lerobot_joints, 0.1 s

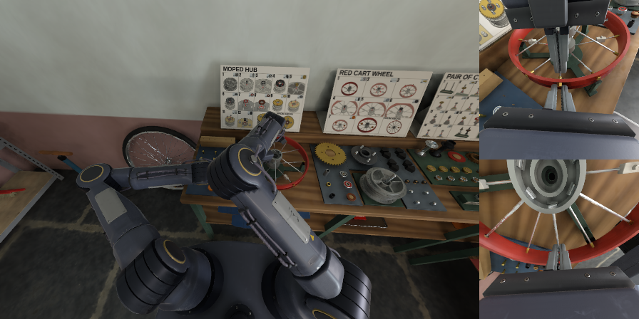R joints -58 76 -78 86 66 84 38, 481 -14 81, -15 24 -96, -86 -50 0, 2. L joints 49 75 75 128 -122 47 29, 455 30 67, 50 -57 -65, -83 -53 -17, 8. Torso joints 477. Base. Head 5 52. Camera 48 7 676, 61 5 -79, 9 -100 0
{"right_j1.pos": -58.2, "right_j2.pos": 75.7, "right_j3.pos": -77.8, "right_j4.pos": 85.9, "right_j5.pos": 65.9, "right_j6.pos": 84.5, "right_j7.pos": 37.8, "right_grip.pos": 2, "left_j1.pos": 48.7, "left_j2.pos": 74.7, "left_j3.pos": 75.1, "left_j4.pos": 128.5, "left_j5.pos": -122.0, "left_j6.pos": 46.9, "left_j7.pos": 28.8, "left_grip.pos": 8, "t1.pos": 477.4, "forward.pos": 0.0, "left.pos": 0.0, "turn_left.pos": 0.0, "pan.pos": 5.0, "tilt.pos": 51.9}

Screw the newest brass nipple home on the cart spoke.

{"right_j1.pos": -58.2, "right_j2.pos": 75.8, "right_j3.pos": -77.6, "right_j4.pos": 86.2, "right_j5.pos": 66.4, "right_j6.pos": 84.5, "right_j7.pos": 37.7, "right_grip.pos": 0, "left_j1.pos": 46.4, "left_j2.pos": 77.5, "left_j3.pos": 73.6, "left_j4.pos": 132.4, "left_j5.pos": -136.1, "left_j6.pos": 56.0, "left_j7.pos": 34.5, "left_grip.pos": 5, "t1.pos": 478.8, "forward.pos": -0.1, "left.pos": -0.1, "turn_left.pos": 0.0, "pan.pos": 5.0, "tilt.pos": 51.9}
